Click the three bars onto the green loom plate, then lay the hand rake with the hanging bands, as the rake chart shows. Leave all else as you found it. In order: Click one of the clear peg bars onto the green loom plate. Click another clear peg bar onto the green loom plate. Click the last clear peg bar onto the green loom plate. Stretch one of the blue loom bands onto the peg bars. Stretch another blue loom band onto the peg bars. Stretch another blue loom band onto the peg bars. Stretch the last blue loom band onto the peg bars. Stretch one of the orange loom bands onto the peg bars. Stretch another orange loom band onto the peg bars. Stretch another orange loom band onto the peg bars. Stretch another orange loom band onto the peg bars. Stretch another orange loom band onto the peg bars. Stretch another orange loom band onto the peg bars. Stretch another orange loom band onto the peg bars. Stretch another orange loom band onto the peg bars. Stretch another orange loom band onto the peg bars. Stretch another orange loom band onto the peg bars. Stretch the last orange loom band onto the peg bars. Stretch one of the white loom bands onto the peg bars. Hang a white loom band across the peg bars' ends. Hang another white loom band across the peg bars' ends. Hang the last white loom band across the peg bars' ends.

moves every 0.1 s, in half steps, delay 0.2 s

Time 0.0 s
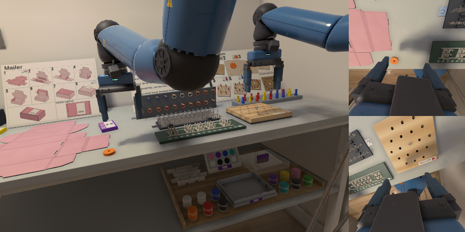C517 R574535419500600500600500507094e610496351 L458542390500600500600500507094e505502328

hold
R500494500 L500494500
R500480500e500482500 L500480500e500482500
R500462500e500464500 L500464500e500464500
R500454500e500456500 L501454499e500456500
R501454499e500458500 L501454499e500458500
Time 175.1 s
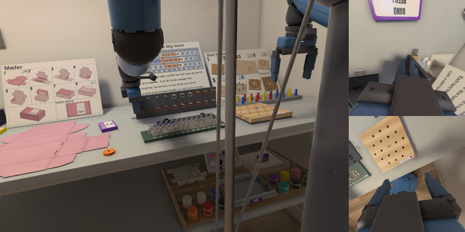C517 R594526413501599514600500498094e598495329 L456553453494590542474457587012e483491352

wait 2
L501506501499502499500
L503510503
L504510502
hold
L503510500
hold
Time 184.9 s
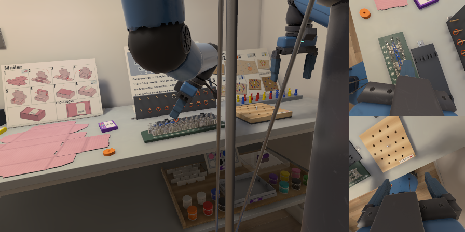C517 R594526413501599514600500498094e598495329 L495551413446584511520500598000e495495334

L500502503496502484500
L498500504496500484500
L498500504498500483500
L501502504498500483500
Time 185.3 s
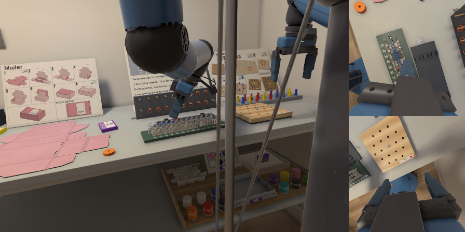C517 R594526413501599514600500498094e598495329 L495551414457590509520500598000e494495333

L500502503498500486500
L498500504498500486500
L498500504496500484500
L498500504496500484500
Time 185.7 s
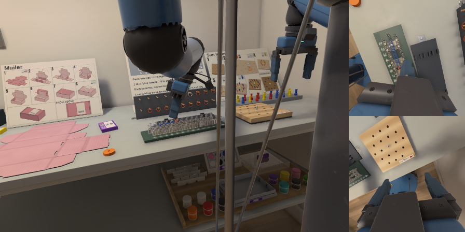C517 R594526413501599514600500498094e598495329 L495551415467594507520500598000e493495334

L501502504498500486500
L501502504498500486500
L498500504498500483500
L498500504498500483500
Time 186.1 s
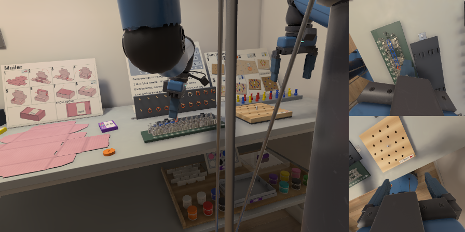C517 R594526413501599514600500498094e598495329 L495552416479598504520500598000e493495334

L498502504498500486500
L500502506498500486500
L501500504496500484500
L503502503498500489500
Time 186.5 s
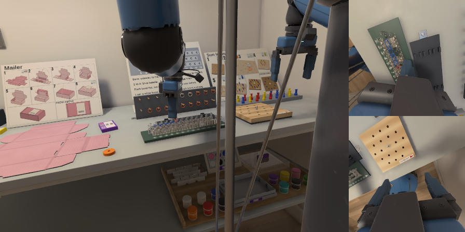C517 R594526413501599514600500498094e598495329 L494552416491600502520500598000e492495335

L504504502499500493500
L507502502
L511502500500500497500
L511500500501510499500
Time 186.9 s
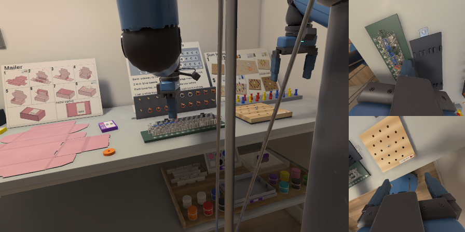C517 R594526413501599514600500498094e598495329 L495553417499600500520500598000e491495337

L507500502500520500500
L506500503500532500500
L505500506500542500500
L507500507500554500500
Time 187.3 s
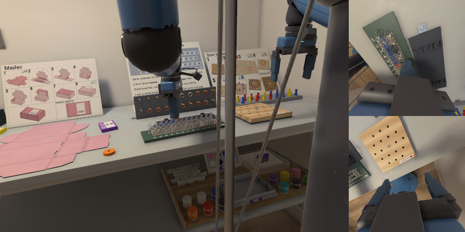C517 R594526413501599514600500498094e598495329 L496553417500600500531500595000e492495337

L507500507501566499500
L507500507501572499500
L508500506500572500500
L508500506500572500500
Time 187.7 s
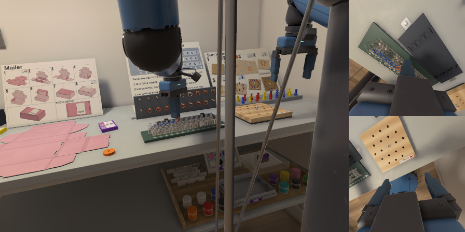C517 R594526413501599514600500498094e598495329 L497553418500600500569500573000e492494338

L510500505501572499500
L511500503501572499500
L511500503500572500500
L511500503500572500500
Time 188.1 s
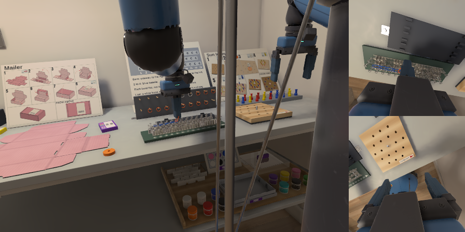C517 R594526413501599514600500498094e598495329 L499553419500600500594500533000e492494339

L510500502501572499500
L510500499501572499500
L511500498501568499500
L509500498504556499500
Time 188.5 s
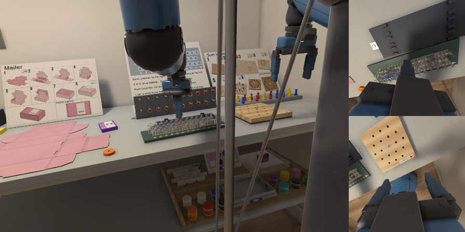C517 R594526413501599514600500498094e598495329 L501553419500600500596500472000e492494339

L506500497506542497500
L506500497509524492500
L504498499513510488500
L503498500516504488500
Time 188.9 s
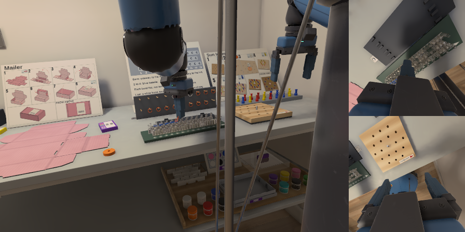C517 R594526413501599514600500498094e598495329 L502553418502600503579500439000e492495338

L501498501518502487500
L501500499518502487500
L501498499516502488500
L503498500515502486500
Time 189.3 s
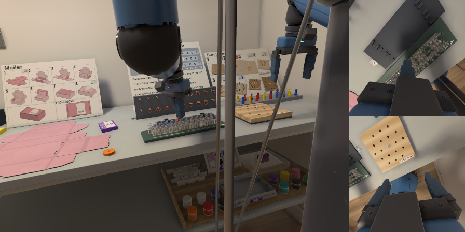C517 R594526413501599514600500498094e598495329 L502552418512598514577499436000e491495331

L500500500516502485500
L500500500518502487500
L501498499516502488500
L500498500516502488500
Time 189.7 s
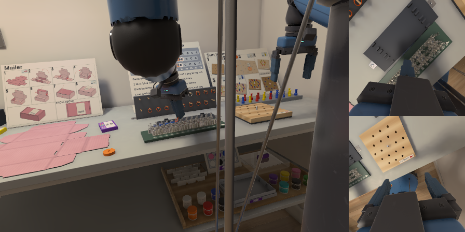C517 R594526413501599514600500498094e598495329 L502552418522594525576499435000e491495324

L500500500516502488500
L504500499512502492500
L506500497
L507500496503500497500
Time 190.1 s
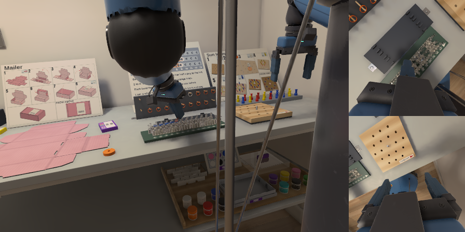C517 R594526413501599514600500498094e598495329 L502552417531588535575500434000e492495318

L509500495
hold
hold
hold
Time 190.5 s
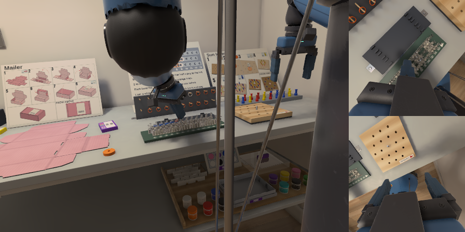C517 R594526413501599514600500498094e598495329 L503552417532587537575500434000e492495316

hold
L503500497497500500510
L503500497497500500507
L503500500500500500500
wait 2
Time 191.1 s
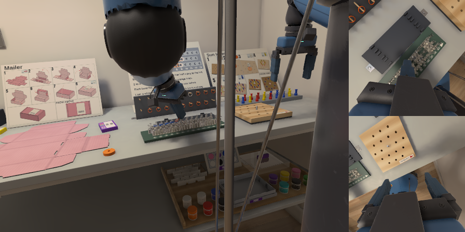C517 R594526413501599514600500498094e598495329 L503552416532588536575500434006e492495316

L500500500
hold
hold
L499500501
L496500504
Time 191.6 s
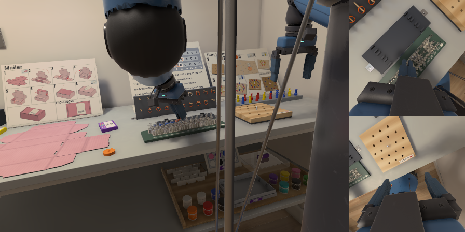C517 R594526413501599514600500498094e598495329 L503552416532588536575500434004e492495316

L493500507
L494498508
hold
hold
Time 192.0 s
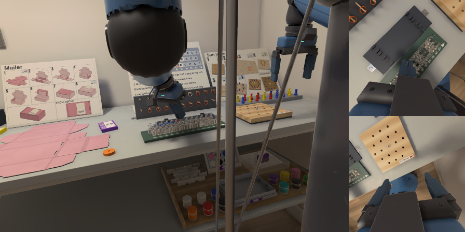C517 R594526413501599514600500498094e598495329 L502552417532588536575500434003e492495317

L497500506500506500500
L495500507501512501500
L494500508503514500500
L493498510503512500500
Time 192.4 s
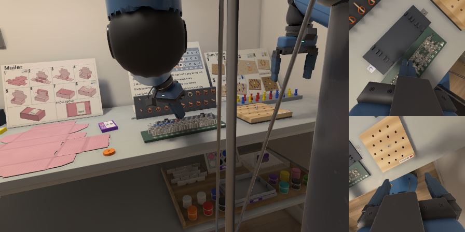C517 R594526412501599514600500498094e598495329 L502552417534588534573499431003e492495318

hold
L494498511503502503500
hold
hold
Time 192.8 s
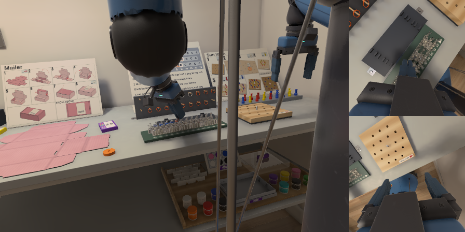C517 R594526412500599514600500498094e598495329 L502552417537588532568498426002e492495320

hold
L500500503
hold
hold
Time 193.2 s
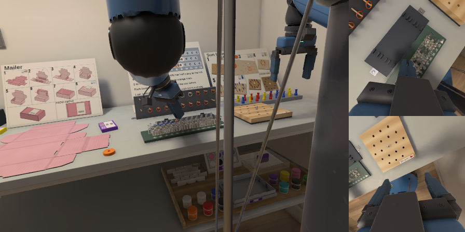C517 R594526413501599514600500498094e598495330 L501552418536588532568500426004e492495320

hold
hold
hold
hold
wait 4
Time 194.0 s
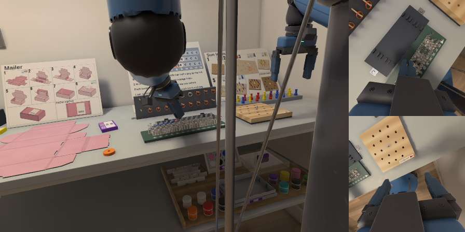C517 R594526413501599514600500498094e598495329 L501552418536588533568500426004e492495320

hold
L501500501500498500500
L503500500500494500500
L504500499500494500500
L504500499501494499500
L504500499501492499500
L504500499500492500500
